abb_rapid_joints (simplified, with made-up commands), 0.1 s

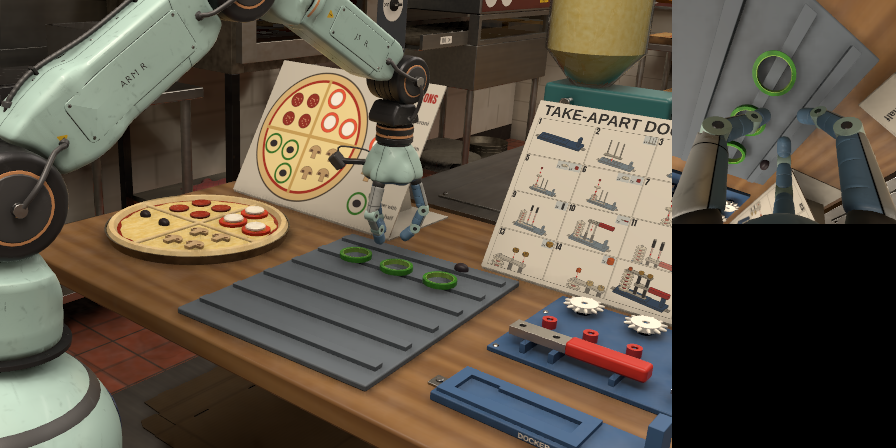R joints 6 41 74 1 59 -13, 594 -62 62, 0 1 -100, 99 11 0, 36, tips 0 -26 147, 22 13 147, -23 13 147. Torso joints 289. Base. Camera -391 -812 500, 71 62 -33, 67 -74 3
MoveAbsJ [6.0,40.8,73.5,1.3,58.5,-12.9], v10, fine, tool0;
g_MoveTo 35.9;
Set_thumb [0.0,-26.1,146.8];
Set_index [22.3,12.8,146.7];
Set_middle [-22.5,13.2,146.6];
Set_torso [289.5];
Set_base [0.0,0.0,0.0];

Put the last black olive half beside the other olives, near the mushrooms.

MoveAbsJ [10.3,45.0,65.6,1.5,62.1,-17.1], v400, fine, tool0;
Set_thumb [0.0,-25.4,146.4];
Set_index [21.9,13.1,146.8];
Set_middle [-22.7,13.4,146.7];
Set_base [-0.1,0.2,0.0];
